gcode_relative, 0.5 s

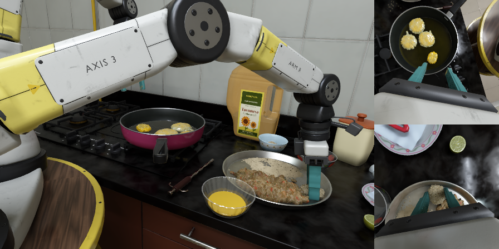R 805 -63 878, 13 -11 -99, -66 -75 0, 44. L 407 397 1064, 7 -25 -97, -97 -25 0, 58. Camera 306 -454 1229, 32 89 -33, 94 -33 5

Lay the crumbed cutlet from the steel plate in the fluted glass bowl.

T1 G91 G1 X0.0 Y0.0 Z0.0 A0.0 B0.0 C0.0 S41.2
T2 G91 G1 X0.0 Y0.0 Z0.0 A0.0 B0.0 C0.0 S58.8
